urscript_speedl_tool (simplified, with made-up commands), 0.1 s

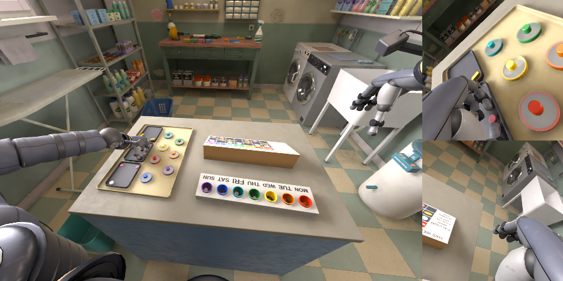R 385 217 327, 0 100 0, 34 0 94, 96, tips 15 -12 123, 21 106 124, 4 106 125, -13 107 122, -28 104 102. L -320 552 507, 0 100 0, -18 0 -98, 10, tips 18 -29 106, 18 -65 107, 6 -43 74, -10 -40 66, -21 -39 59. Base. Head 20 42. Camera 556, 0 67 74, 100 0 0

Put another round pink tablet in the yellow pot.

right: speedl(in_tool([0.000, 0.000, 0.000, 0.00, 0.00, 0.00]), a=5)
right: rq_move(0)
right: set_thumb([0.000, 0.000, 0.000])
right: set_index([0.000, 0.000, 0.000])
right: set_middle([0.000, 0.000, 0.000])
right: set_ring([0.000, 0.000, 0.000])
right: set_little([0.000, 0.000, 0.000])
left: speedl(in_tool([0.000, 0.000, 0.000, 0.00, 0.00, 0.00]), a=5)
left: rq_move(228)
left: set_thumb([0.000, 0.000, 0.000])
left: set_index([0.000, 0.000, 0.000])
left: set_middle([0.000, 0.000, 0.000])
left: set_ring([0.000, 0.000, 0.000])
left: set_little([0.000, 0.000, 0.000])
set_base([0.000, 0.000, 0.00])
set_head([0.00, 0.00])
